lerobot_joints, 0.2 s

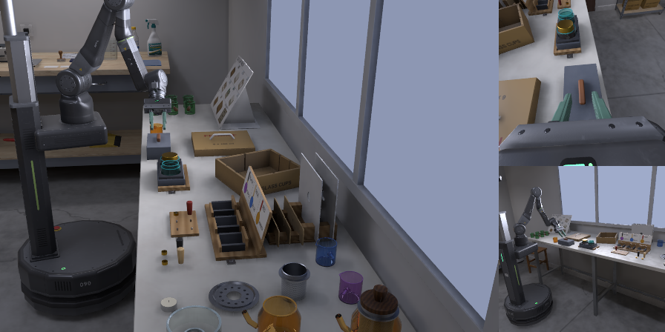R joints 34 40 118 -87 41 -32, 340 -375 99, -17 -69 -71, -97 24 0, 38. Torso joints 485. Base. Camera -131 -2465 784, 36 86 -37, 92 -38 2
{"j1.pos": 34.4, "j2.pos": 40.1, "j3.pos": 118.1, "j4.pos": -87.2, "j5.pos": 41.4, "j6.pos": -31.6, "grip.pos": 35, "t1.pos": 484.9, "forward.pos": 0.0, "left.pos": 0.0, "turn_left.pos": 0.0}

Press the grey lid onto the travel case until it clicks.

{"j1.pos": 35.7, "j2.pos": 41.4, "j3.pos": 117.7, "j4.pos": -89.4, "j5.pos": 40.9, "j6.pos": -30.3, "grip.pos": 35, "t1.pos": 484.9, "forward.pos": 0.1, "left.pos": 0.2, "turn_left.pos": 0.0}
